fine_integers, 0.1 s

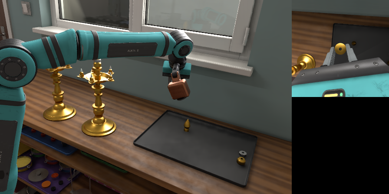R 521 -594 223, 40 -3 -91, -6 -100 1, 34. Base. Camera -474 -572 622, 90 9 -42, 13 -99 6
52148,-59370,22278,30567,-835,6446,3424,0,0,0

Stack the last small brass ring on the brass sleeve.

52697,-52952,26339,30675,-171,6455,0,0,13,1
